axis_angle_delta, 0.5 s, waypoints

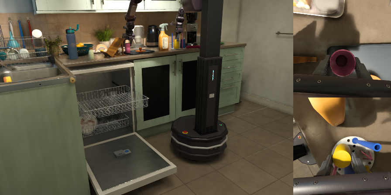R 512 -21 1005, 2 18 -98, 99 -17 -1, 46. L 514 510 987, 45 8 -89, 17 -98 0, 58. Base. Camera -1645 1081 1219, 89 -31 -33, -34 -94 -3

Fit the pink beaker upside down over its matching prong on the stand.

right position: 0.0 0.0 0.0; rotation: -0.75 -0.66 -0.05 0.9; gripper: 5.8
left position: 0.0 0.0 0.0; rotation: 0.46 -0.88 0.15 0.1; gripper: 5.3
base: 0.0 0.0 0.0
